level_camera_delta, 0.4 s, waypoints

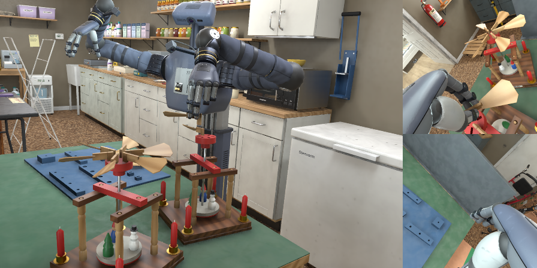R -461 54 1428, 0 100 0, -66 0 -75, 96, tips 15 -12 123, 21 106 124, 4 106 125, -13 107 122, -28 104 102. L -10 168 887, -4 100 -8, 5 8 100, 0, tips 15 -39 124, 23 -53 126, 7 -54 125, -10 -42 56, -22 -42 51. Base. Camera 466, 1 24 97, 100 -5 0

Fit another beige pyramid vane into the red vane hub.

R500500500 L502518497500498500499t502485495i498508497m499507497r500500500l501500501
